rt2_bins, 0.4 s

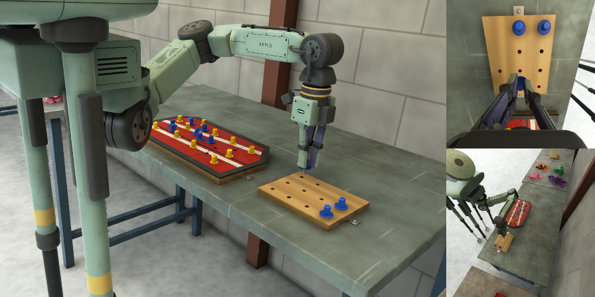R 576 -224 95, 1 0 -100, -100 2 -1, 11. Base. Camera -132 -711 446, 63 68 -37, 75 -66 6

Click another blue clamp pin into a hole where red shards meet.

0 125 202 129 128 128 128 255 128 128 128
